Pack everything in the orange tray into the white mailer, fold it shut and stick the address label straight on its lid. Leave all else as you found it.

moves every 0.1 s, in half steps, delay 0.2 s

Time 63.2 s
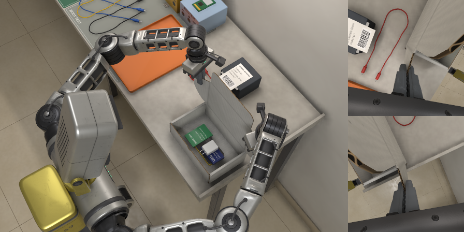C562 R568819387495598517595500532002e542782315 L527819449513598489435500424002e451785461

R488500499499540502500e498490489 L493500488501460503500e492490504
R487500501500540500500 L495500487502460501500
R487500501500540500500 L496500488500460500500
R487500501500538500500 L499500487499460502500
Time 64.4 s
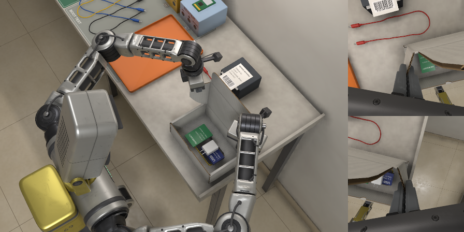C562 R560819388509598515585500447002e541778311 L525819442517598503517500401002e449783461

R487502505503540495500 L501502484503460495500
R485502504506538494500 L498504484504462493500
R484504502508534491500 L497504483505466489500
R482508495513522485500 L490510483510478482500
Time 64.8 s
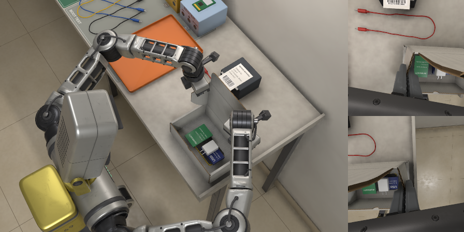C562 R558819390515598513566500425002e541776312 L525819439517598509545501410002e450781460

R477512487516510477500 L480514484514492476500
R475518483519502472500 L475518483519500472500
R476520482520500470500e500500454 L474520485520500470500
R478522483520500470500 L474524485519500472500
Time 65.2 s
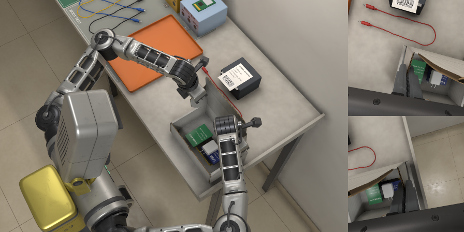C562 R553821389529594518553500415002e541775307 L523821435528594520559500419002e447781462

R478524483517500471500 L476526486521500473500
R481526485517500471500 L477528487521500473500e487510508
R483526486518500473500 L479528488519500472500e491508506
R483524489516500477500 L482526490517500475500e497512505
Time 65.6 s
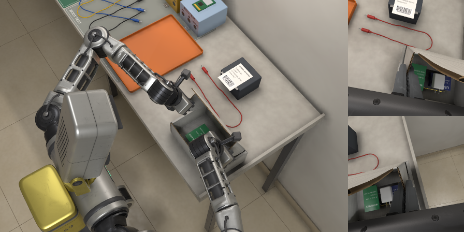C562 R548827385551579534554501416002e541778297 L517826431550579535558499418002e441784466

R488520492513500480534 L488522492513500480500e502516504
R493512496 L493512496507500490500e504514501
R498504499501500498500 L498504499501500498500
hold
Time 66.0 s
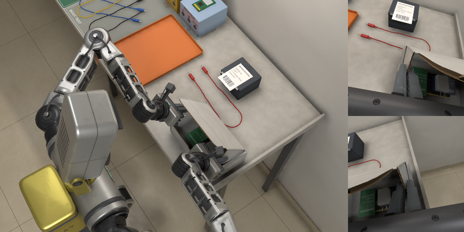C562 R545831383564564543555501416036e542782296 L514831429563564543557499418002e441786466

hold
hold
R495494497500474500500
R488488492500448500500
R484482484500440500500e471504389
